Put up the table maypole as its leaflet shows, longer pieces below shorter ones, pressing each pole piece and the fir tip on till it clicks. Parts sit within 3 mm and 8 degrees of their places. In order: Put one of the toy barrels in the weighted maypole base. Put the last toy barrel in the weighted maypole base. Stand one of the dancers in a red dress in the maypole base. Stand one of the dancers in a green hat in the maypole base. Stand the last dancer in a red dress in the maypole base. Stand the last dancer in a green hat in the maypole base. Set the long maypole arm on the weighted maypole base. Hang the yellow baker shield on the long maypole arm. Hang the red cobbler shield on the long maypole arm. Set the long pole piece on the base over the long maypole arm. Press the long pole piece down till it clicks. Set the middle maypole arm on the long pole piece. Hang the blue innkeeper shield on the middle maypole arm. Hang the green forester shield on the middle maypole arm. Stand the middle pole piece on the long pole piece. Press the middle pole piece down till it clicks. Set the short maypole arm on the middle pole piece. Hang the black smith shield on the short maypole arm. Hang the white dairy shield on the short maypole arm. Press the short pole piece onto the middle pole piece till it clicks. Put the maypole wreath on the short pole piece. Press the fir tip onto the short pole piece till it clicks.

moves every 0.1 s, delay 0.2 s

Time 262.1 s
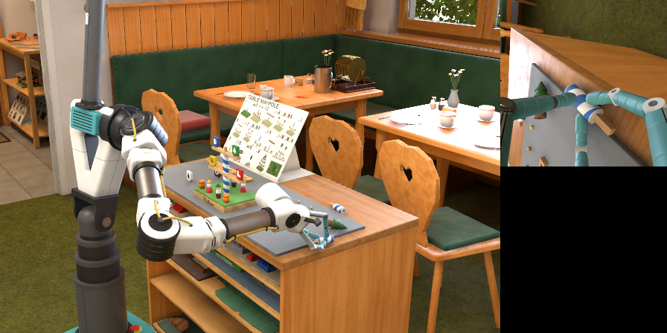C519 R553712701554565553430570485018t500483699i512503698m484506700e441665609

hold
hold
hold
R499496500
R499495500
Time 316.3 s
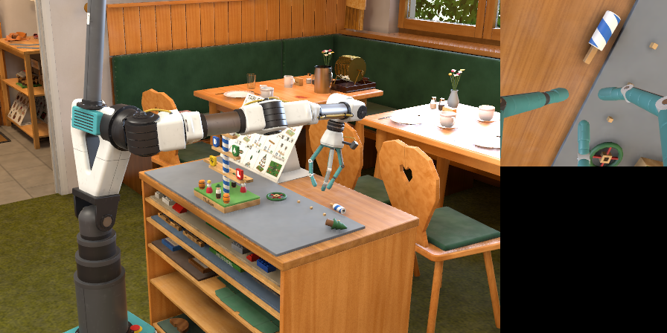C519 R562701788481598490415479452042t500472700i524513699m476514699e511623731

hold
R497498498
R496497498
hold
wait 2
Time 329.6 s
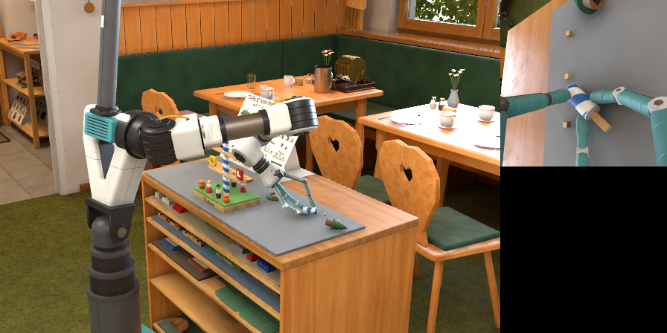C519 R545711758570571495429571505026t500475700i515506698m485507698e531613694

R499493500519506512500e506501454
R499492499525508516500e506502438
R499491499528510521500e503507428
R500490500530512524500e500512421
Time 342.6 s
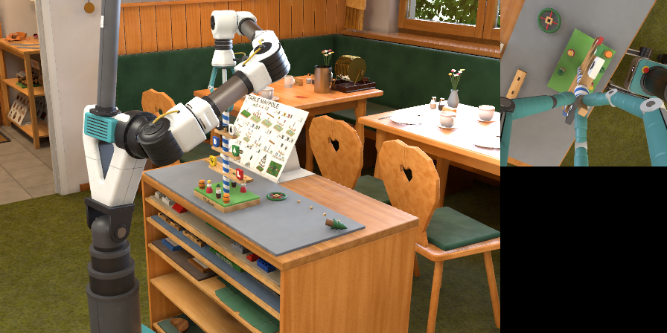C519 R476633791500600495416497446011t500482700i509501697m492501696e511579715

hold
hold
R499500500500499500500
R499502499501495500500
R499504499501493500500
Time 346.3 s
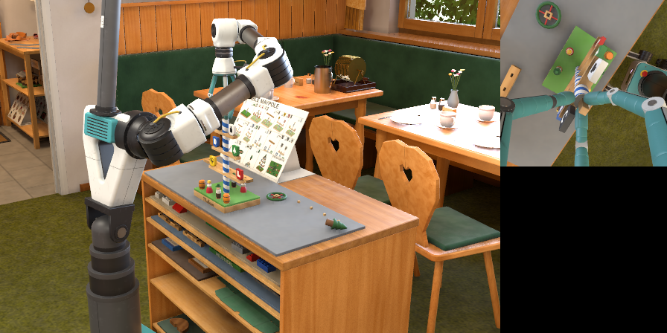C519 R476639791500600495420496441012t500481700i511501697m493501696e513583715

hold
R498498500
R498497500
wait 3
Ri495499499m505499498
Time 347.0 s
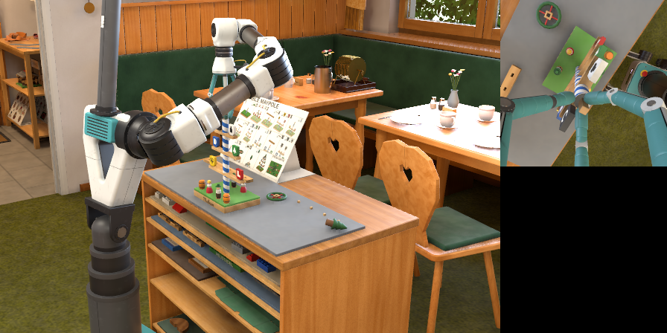C519 R476638791500600495420497441012t500481700i511501698m493501696e513582715

Ri498500500m502500500
Rt500499500i501500500m499500500
Rt500498500i501501500m499501500
Rt500497500i502501500m498501500
Rt500497500i502502500m498502500
Rt500495500i506505500m493505501
Rt500491500i511509501m487509502
Rt500487500i515512501m483512502
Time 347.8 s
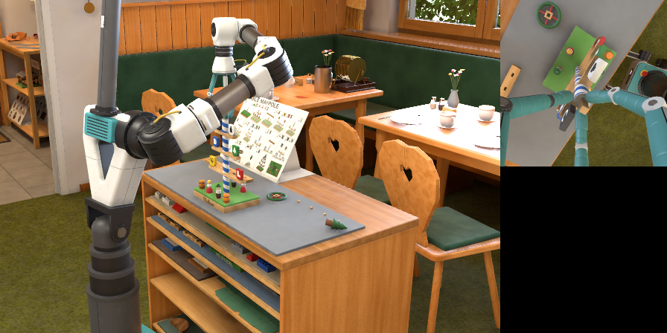C519 R476638791500600495420497441018t500478700i514503698m490503697e513582715

Rt500484500i516512501m482512502
Rt500483500i516511500m483511501
Rt500485500i514510500m485510501
Rt500492500
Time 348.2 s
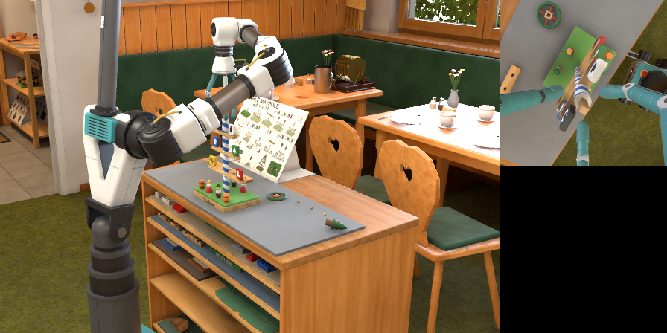C519 R476638791500600495420497441060t500460700i531517700m469517699e513582715

Rt500498500m495503500
hold
R498498500
R498496500
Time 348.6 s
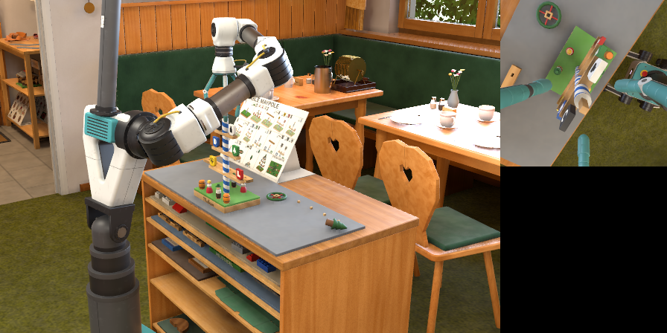C519 R476638791500600495420497441086t500450700i543525699m457525700e513582715

R498488500
R500478500
R511466501e493485495
R525463502e491478490
R545476504501499500500e499488487
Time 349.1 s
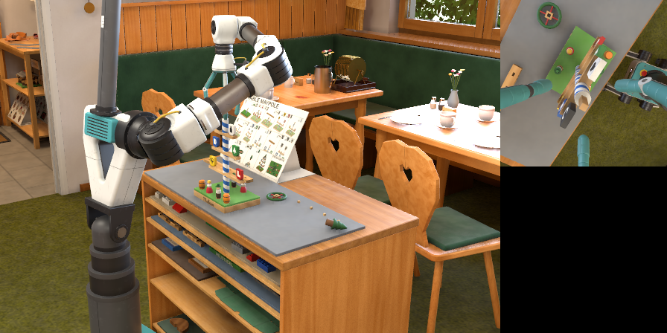C519 R476634791500600495420496441086t500450700i543525699m457525700e511580715

R560497505501498499500e508503488
R567523506501498499500e517519489
R565542506501498499500e521528491
R557555505501498500500e522532490
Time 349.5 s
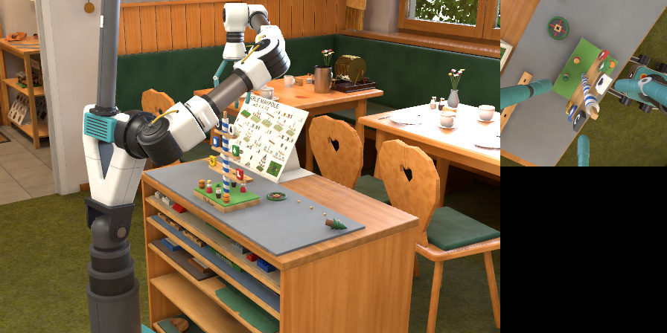C519 R491628792500600495420497440086t500450700i543525699m457525700e512578711

R547564503502498500500
R539571503502498499500
R532575502501498499500
R525577502501498499500
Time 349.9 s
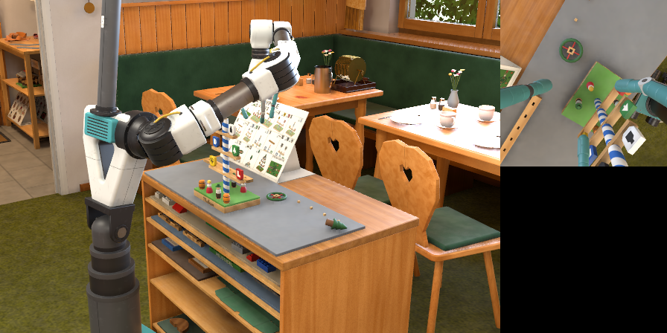C519 R510646794499600497422497438086t500450700i543525699m457525700e519589708

R519579501501498499500
R514580501502498500500
R510581500502497500500
R507579500
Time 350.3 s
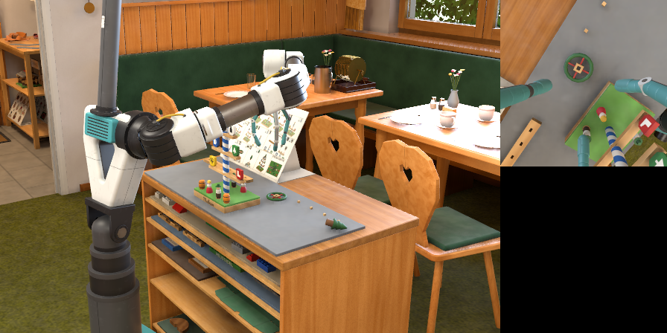C519 R519672795500600498423498436086t500450700i543525699m457525700e524602707

R504574500501498499500
R502561500
R500546500501499500500
R499528500501499500500
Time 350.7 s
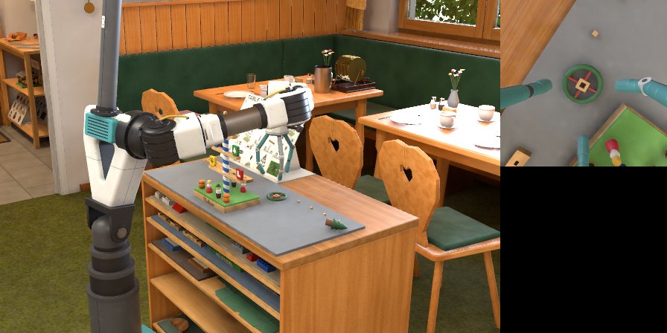C519 R521697795500600499425499434086t500450700i543525699m457525700e527614708

hold
hold
hold
hold
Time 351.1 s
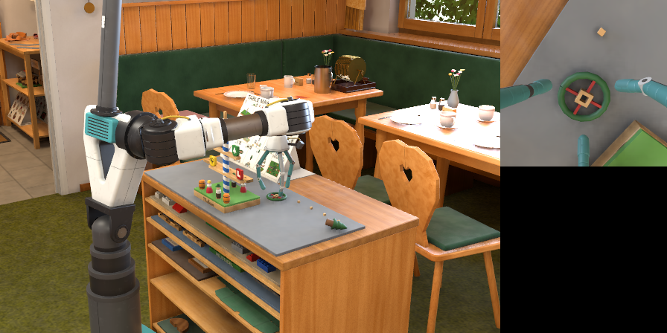C519 R522707795500600499425499433086t500450700i543525699m457525700e527618708

R498505499
R498511499
R498514499
R498513500
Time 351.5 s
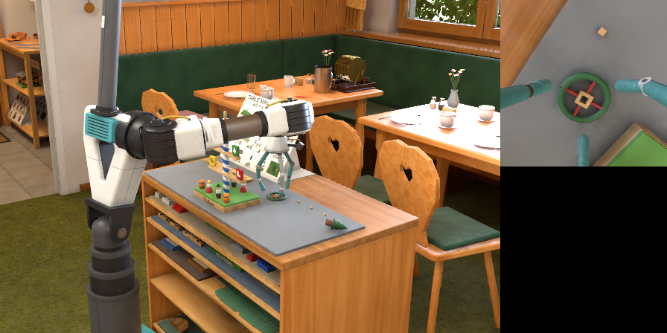C519 R522709795500600499426499433086t500450700i543525699m457525700e527618708

R498509500
hold
hold
R499499500
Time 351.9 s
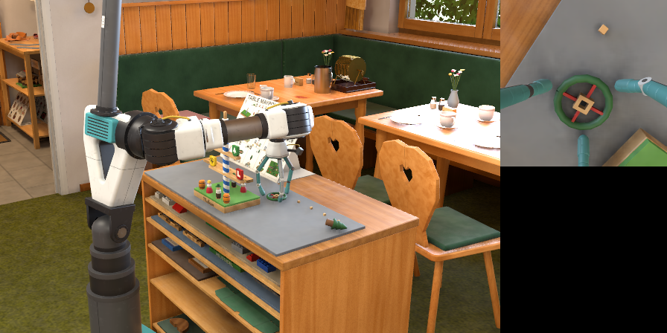C519 R521713795500600499426499433086t500450700i543525699m457525700e527620708

hold
hold
R499499500
R499500500
hold
R498500500
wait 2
R499500500t500506500i495497500m505497500
Rt500511500i491494500m509495500
Rt500503499i496497499m505497499
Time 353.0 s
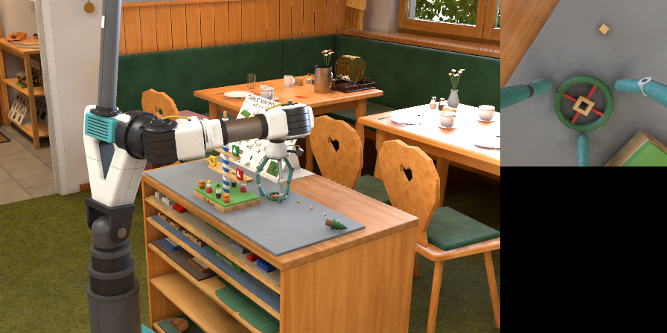C519 R521713795500600500425500433086t500450700i543525699m457524700e527621708

Rt500507499i492495499m510494499
Rt500506499i492496499m509495499
Rt500507499
Ri493496499m509495499
hold
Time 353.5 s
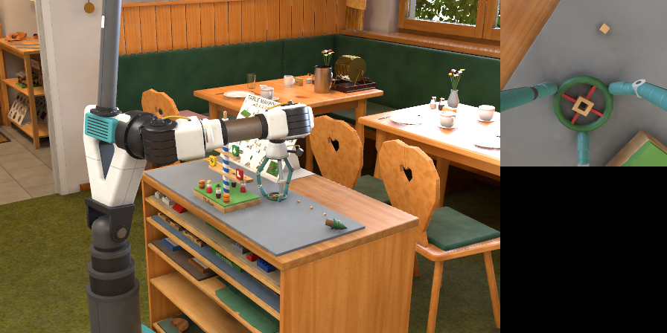C519 R521713795500600500426499433071t500458699i535521699m463521699e527621708

Ri493495499
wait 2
R499498500
R499496500
R500489499
R502482497500501499500
R512477489500502499500
R524477479500504500500
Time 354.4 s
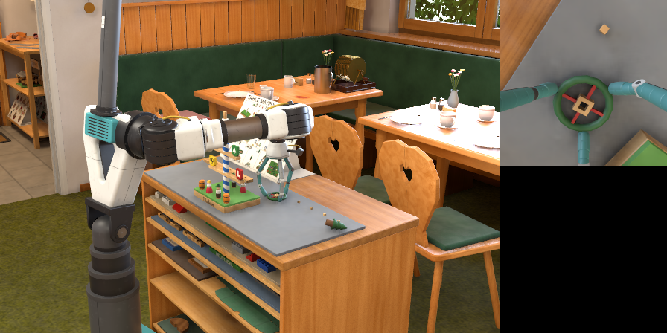C519 R522712795500600499425499433071t500458699i536520699m464521699e528619708

R538482468500506500500
R546487461500507500500
R547496461500507500500e508500462
R543503464500507500500
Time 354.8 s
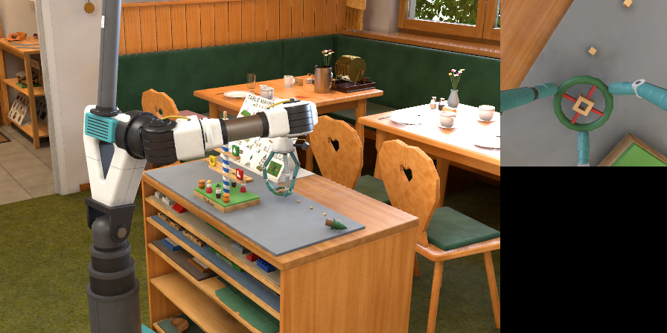C519 R530705788500600500422500437071t500458699i536520699m464521699e530617698

R532510473
R520514483500504499500i492497499
R509512492
hold
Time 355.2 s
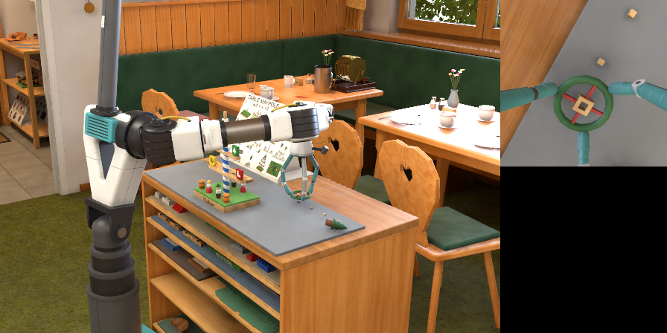C519 R544706777500600500418500442070t500458699i536520699m464521699e532618690

R500501499
R499499499500500500500t500499501i504501501m497502501
hold
Rt500499501i504502501
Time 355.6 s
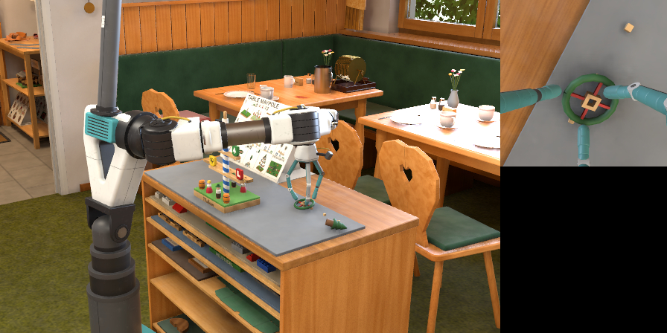C519 R546709776500600500417500444056t500463698i528517698m472516698e532619689

hold
hold
R499495500t500498500i502501500m497501500
R499492500500501500500t500492500i507504500m493504500
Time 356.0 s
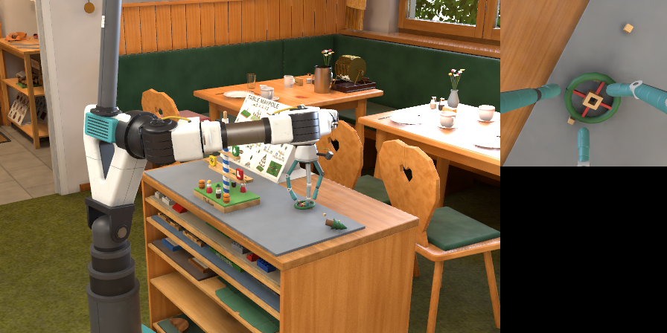C519 R546709776500600500417500444064t500461699i533519699m467519699e532619689

R498492499500507499500t500489500i510505500m490506500
R498495498500515499500i508504500
R497498497499526498500
R497499497499536498500
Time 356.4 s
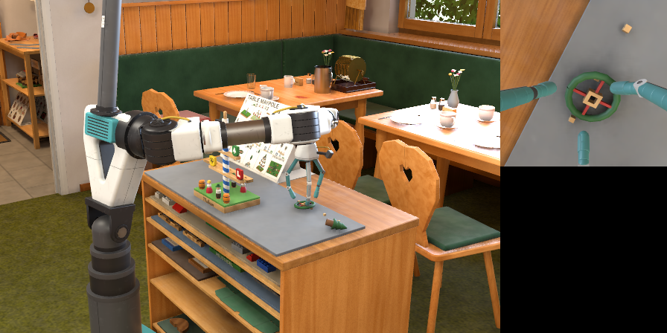C519 R546707776500600500415500447082t500452699i541523699m459524699e532618688

R496499496500544497500
R496498496500549496500
R497498496501550496500
R497498496501547496500e499494501
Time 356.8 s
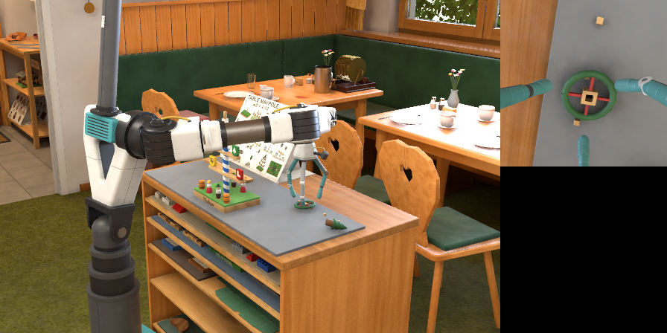C519 R545707774503600499401503485087t500450699i543525699m457525699e532617688

R497499497501539497500
R497499497501530498500
R498504498500518499500
R499509499
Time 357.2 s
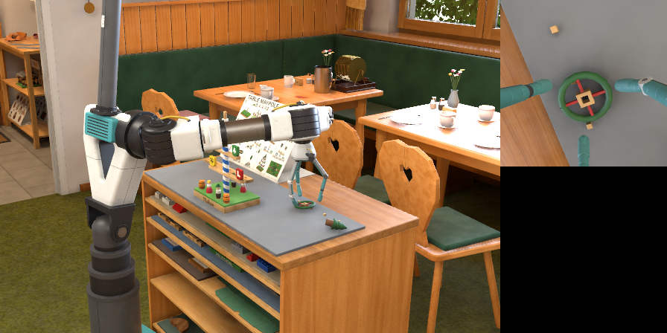C519 R545707773506600498406506534087t500450699i543525699m457525699e532615688

R499513500
R498512500
R498508500
hold
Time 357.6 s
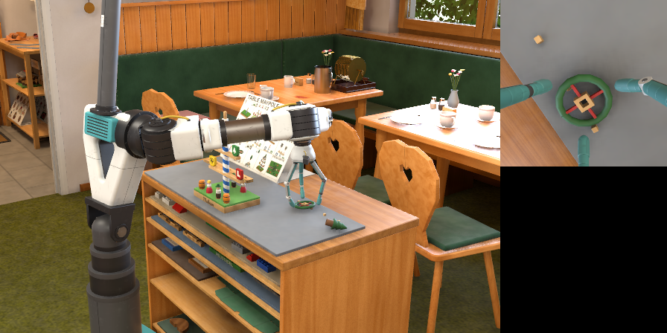C519 R545711773506600497411507545087t500450699i543525699m457525699e532617689

hold
hold
R499499500
hold
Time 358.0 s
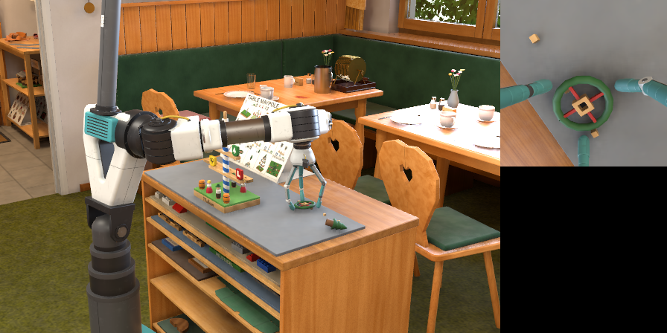C519 R545712773506600497411507545087t500450699i543525699m457525699e532617689

Rt500506500i495497500m505497500
R499499500t500510500i491495500m509495500
Rt500504500i494497500m506496500
Rt500501500i499500500m501499500
Rt500503500i497498500m503498500
Rt500508499i491495499m509495499
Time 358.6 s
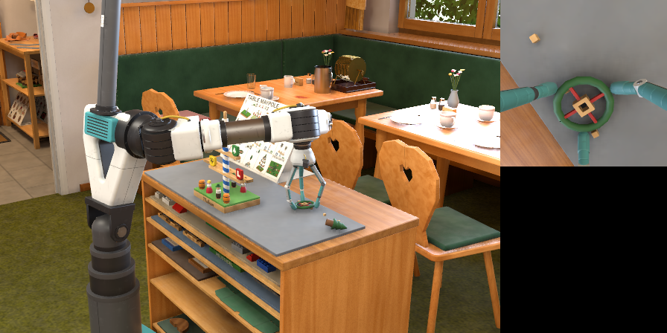C519 R545712773506600497411507545073t500457700i537522699m463521699e532618689

hold
Rt500507499
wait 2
R500495498505500505500
R502492497510500510500
R503491498510500509500
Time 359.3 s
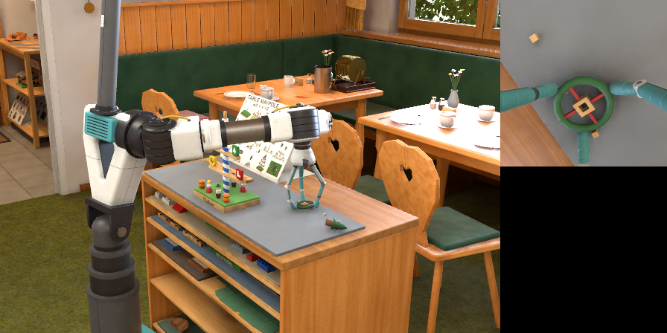C519 R545712773506600497411507544071t500459699i536521699m464521700e532618688

R503493502
R501497507
R500500509501500501500
R499501507
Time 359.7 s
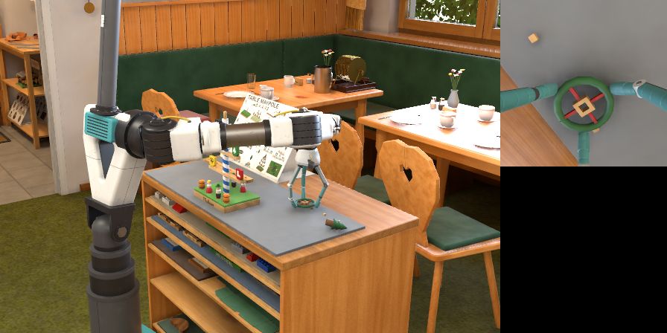C519 R546710773497600506411494545071t500459699i536521699m464521700e533620683

R499502504
hold
hold
R499499500
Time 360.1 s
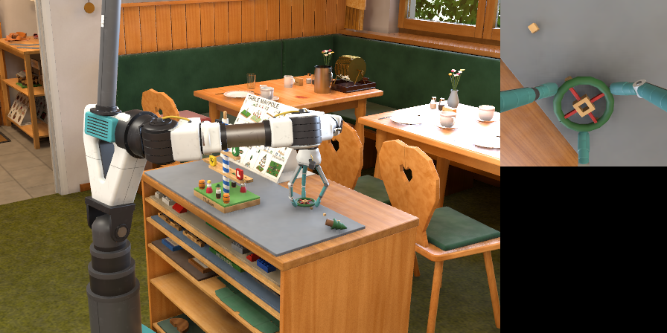C519 R546711775496600507411494545071t500459699i536521699m464521700e533621684

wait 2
Rt500503500i496497500m504498500
Rt500499500i500500501m500499500
Ri501500500m499500500
Rt500498500i501501500m499501500
Rt500498500i502501499m498501500
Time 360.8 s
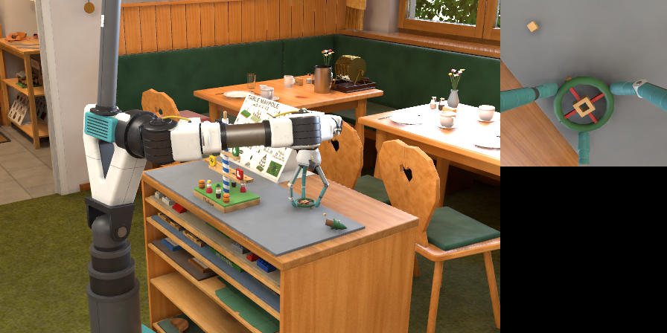C519 R546711776496600507411494545073t500458699i537522700m463521700e533621684

Rt500497500i502501500m497502500
Rt500497500i502501500
hold
hold
hold
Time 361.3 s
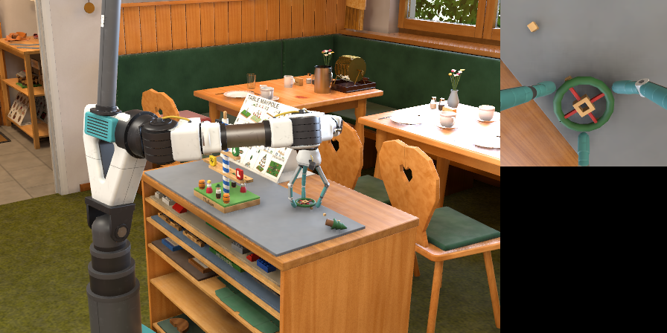C519 R546712775496600507411494545080t500454699i540523700m460523700e533621684

R498498500498500499500
R497499501495500497500
R497499502493500496500
R497499502
hold
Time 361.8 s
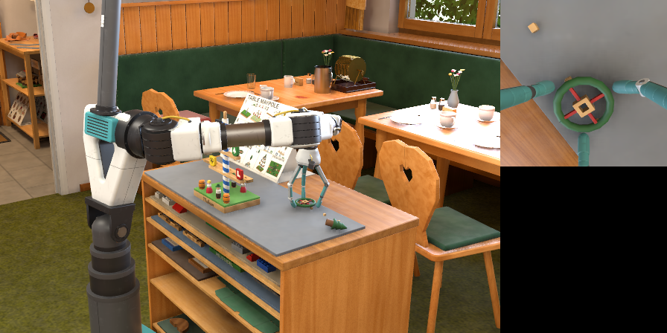C519 R545712775498600503411497545080t500454699i540523700m460523700e532620687

hold
hold
Rt500505500i496497500m504497500
hold
Rt500505500i496497500m504497500
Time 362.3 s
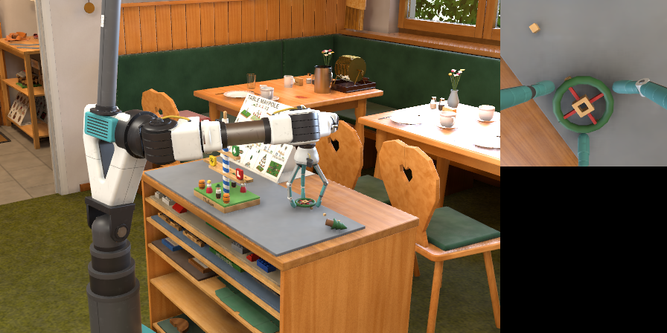C519 R546712776500600500411500545080t500454699i540523700m460523700e532619689

Rt500501500i499499500m501500500
Rt500505499i493496499m507496499
Rt500509499i488493498m512493498
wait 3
R498487500
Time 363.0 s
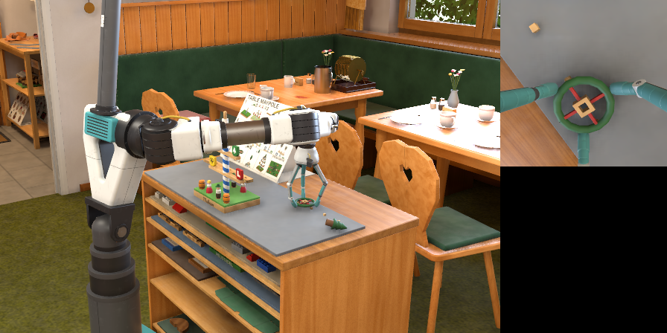C519 R545712776500600500411500545071t500459699i536521700m464521699e532619689

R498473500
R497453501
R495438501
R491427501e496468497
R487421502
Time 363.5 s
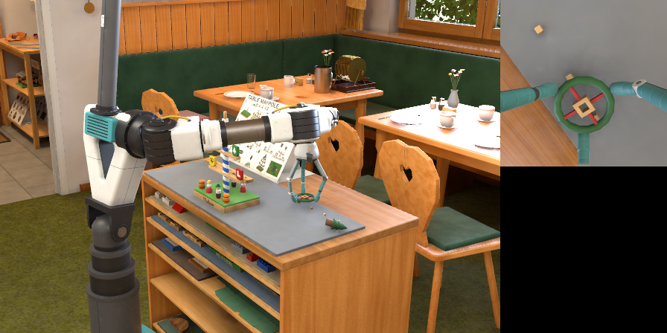C519 R545702776500600500411500545071t500459699i536521700m464521699e532615688

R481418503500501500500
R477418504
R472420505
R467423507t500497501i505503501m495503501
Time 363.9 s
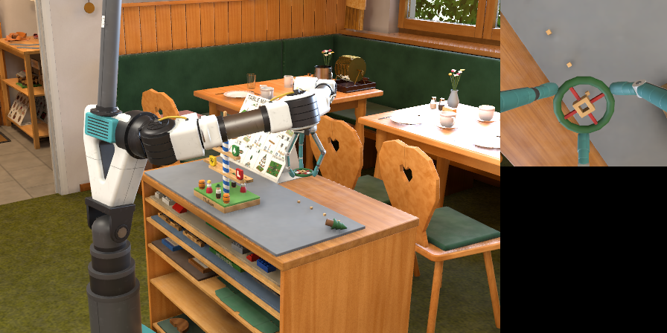C519 R541677777500600501411500545063t500462699i533519699m467519699e530603687

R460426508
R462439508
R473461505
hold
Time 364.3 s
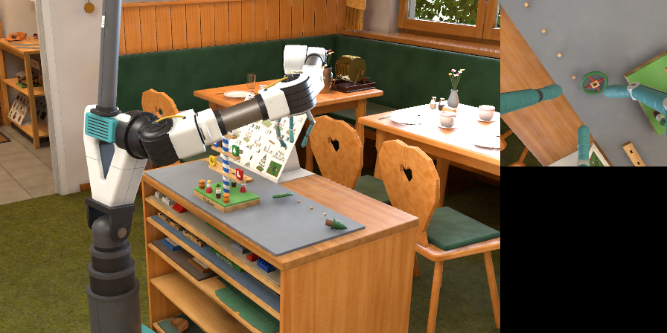C519 R531653779500600501411500546062t500462700i532519699m467519699e526593691

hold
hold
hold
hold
